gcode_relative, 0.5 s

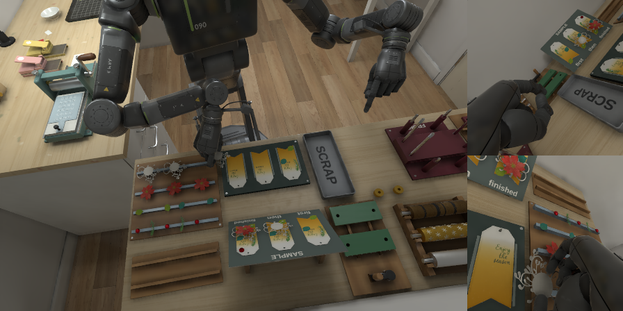R 362 -109 45, 2 -1 -100, 82 -58 2, 19, tips 17 22 107, 17 69 108, 6 44 67, -10 42 60, -21 40 54. L 391 384 162, 23 -16 -96, -80 54 -28, 0, tips 33 -78 94, 29 -110 122, 6 -40 64, -10 -38 59, -22 -38 55. Base. Camera 786 -104 747, -50 6 -86, 28 96 -9

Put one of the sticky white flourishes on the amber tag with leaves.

T1 G91 G1 X24.0 Y110.3 Z0.6 A0.1 B0.4 C0.0 S16.4
T2 G91 G1 X0.4 Y0.9 Z-0.5
